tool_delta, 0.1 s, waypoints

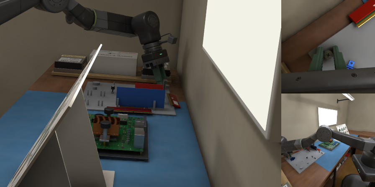R 107 390 1597, 33 93 -19, -49 0 -87, 20. Base. Camera 1171, 2 26 97, 100 -7 0

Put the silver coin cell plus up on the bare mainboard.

R500500500500500500480 B500500500
